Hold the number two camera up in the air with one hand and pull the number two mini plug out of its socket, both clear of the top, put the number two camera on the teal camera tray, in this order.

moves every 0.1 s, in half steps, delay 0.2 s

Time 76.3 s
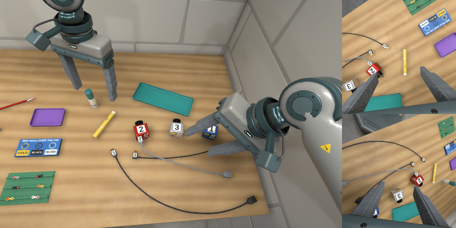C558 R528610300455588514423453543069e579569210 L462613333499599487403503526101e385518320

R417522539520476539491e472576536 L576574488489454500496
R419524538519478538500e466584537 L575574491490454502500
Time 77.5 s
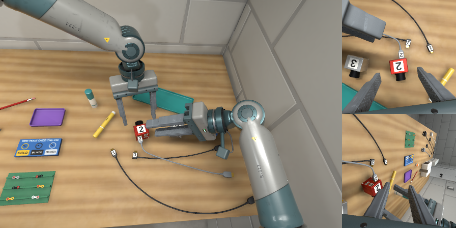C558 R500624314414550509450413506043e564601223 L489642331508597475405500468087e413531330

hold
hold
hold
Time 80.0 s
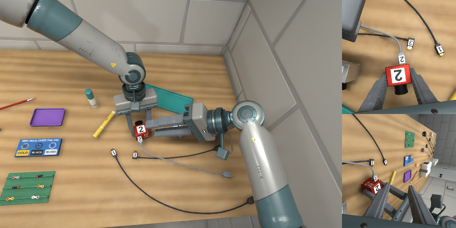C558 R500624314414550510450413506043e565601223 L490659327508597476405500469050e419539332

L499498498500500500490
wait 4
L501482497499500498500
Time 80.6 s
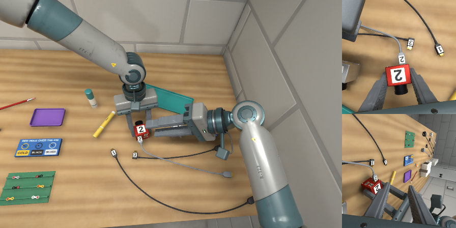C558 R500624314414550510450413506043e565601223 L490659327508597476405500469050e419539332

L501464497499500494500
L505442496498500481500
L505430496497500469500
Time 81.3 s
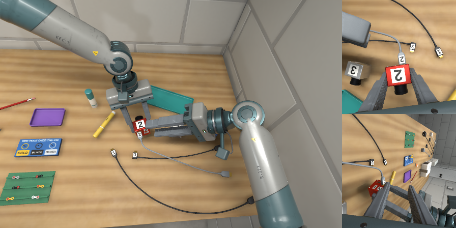C558 R500624314414550510450413506043e565601223 L491647327527592473407519469050e401538333

L507438497493500455500
R500498496 L505446496496500462500e415544496
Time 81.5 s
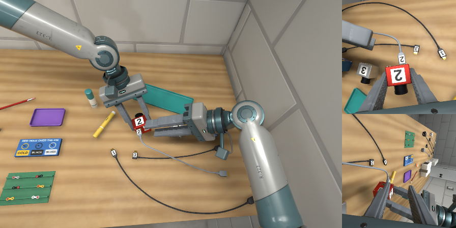C558 R500624314414550510450413506043e565601223 L492642327540587472410531468050e391541333

L503464497497500473500e448530497
Le475516498
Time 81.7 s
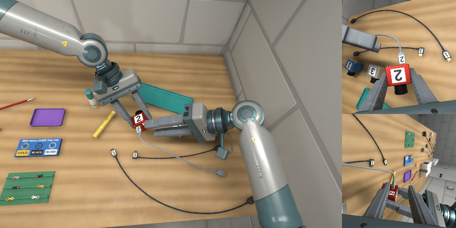C558 R500624314414550510450413506043e565601223 L492637327550582471414541468050e383545332

hold
hold
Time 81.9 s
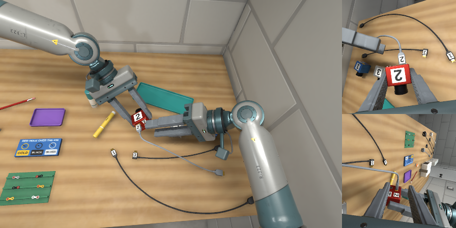C558 R500624314414550510450413506043e565601223 L492635327554578470417545467050e379546332

hold
hold
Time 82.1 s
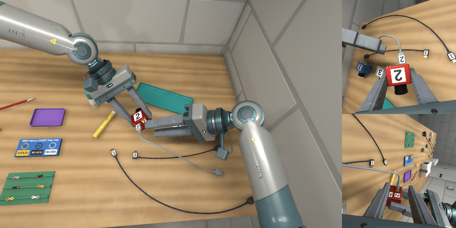C558 R500624314414550510450413506043e565602223 L492635327555578470417546467050e379547332

R487504499502502499497
R476512504
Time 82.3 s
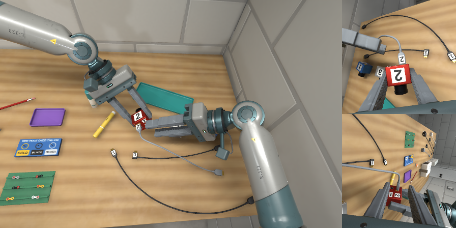C558 R500624314414550510450413506043e565602223 L492635327555578470417546467050e379547332

R457526511502502499495
R446534515502502499492
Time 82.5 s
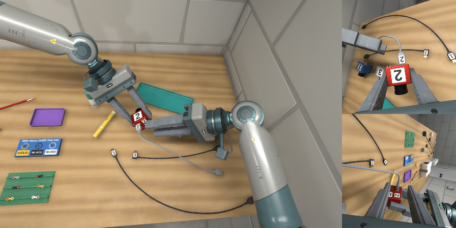C558 R498625314414550510450414506040e564602223 L492635327555578470417546467050e379547332

R445532514
R455524511
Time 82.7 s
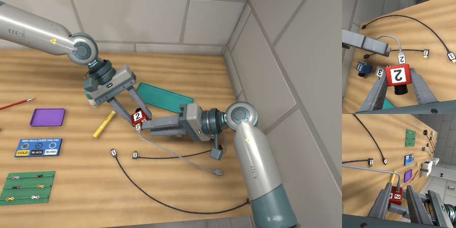C558 R494627316414550511450414506032e562604224 L492635327555578470417546467050e379547332

R474514505
R485506500
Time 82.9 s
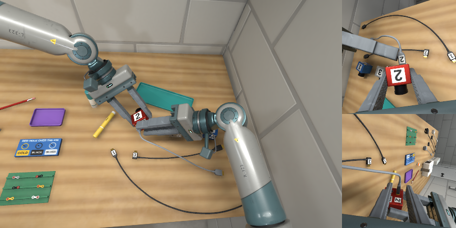C558 R490630317414550511450414506032e561605225 L492635327555578470417546467050e379547332

hold
R498498496500500500468
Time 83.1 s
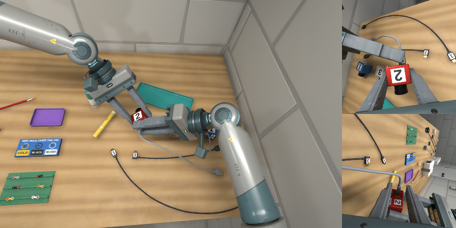C558 R489631317414551511450414506032e560606226 L492635327555578470417546467050e379547332

hold
hold
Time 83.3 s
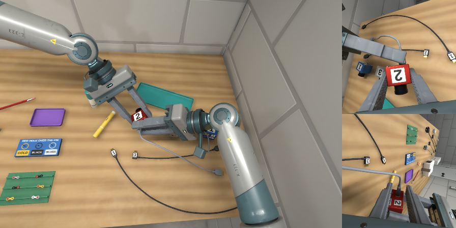C558 R488631317414550511450414506015e560606226 L492635327555578470417546467050e379547332

hold
hold
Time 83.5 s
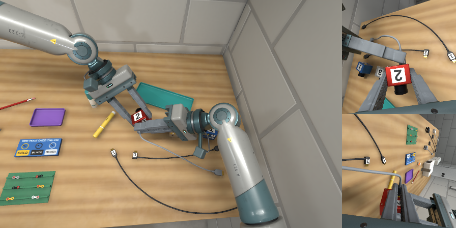C558 R488631317414551511450414506007e560606226 L492635327555578470417546467050e379547332

hold
R502496490
R503494483
R505494476
R507492471
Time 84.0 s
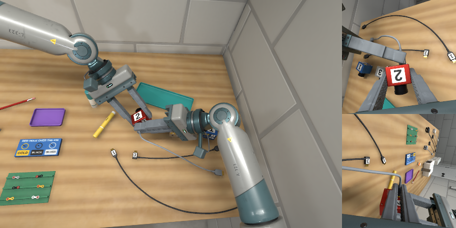C558 R489631317414551511450414506007e560606225 L492635327555578470417546467050e379547332

R510490463
R511490460
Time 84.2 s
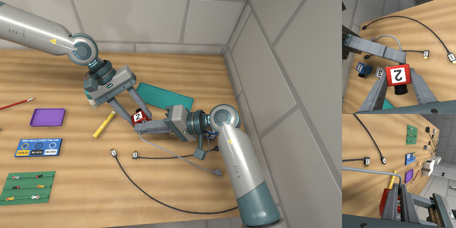C558 R489631316415551512450414506007e562607224 L493635326555578469417545467050e379547332

R507492471
R503494481
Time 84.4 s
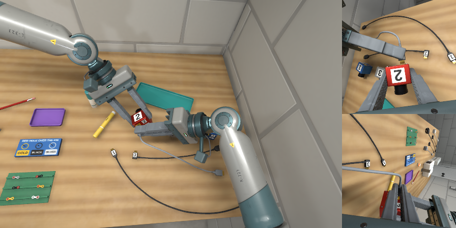C558 R490630313415551511450414506007e564607222 L492635327555578470417546467050e379547332

hold
hold
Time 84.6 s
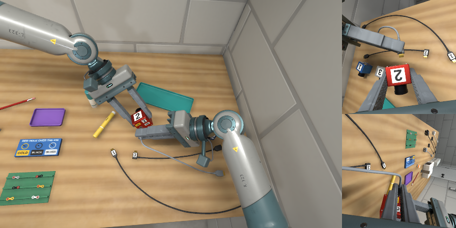C558 R490630311415551511450414506007e565607220 L492635327555578470417546467050e379547332

hold
L503498512499492503500
